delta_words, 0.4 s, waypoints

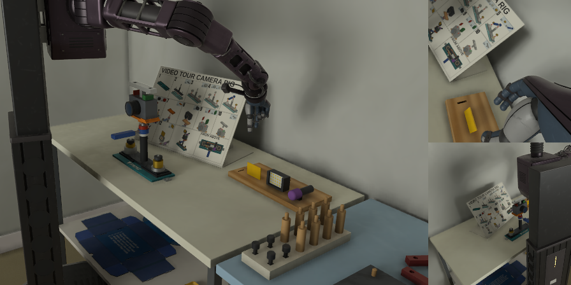R 128 438 1353, -1 100 0, 29 0 96, 40, tips 13 13 104, 20 66 105, 5 66 105, -8 34 56, -18 32 50. Base. Camera 636, 1 34 94, 100 -3 0

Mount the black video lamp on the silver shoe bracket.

R right 66 down 72 near 29 cw 27 close 1t500500500i500499500m500500500r500500499l500500500 B500500500
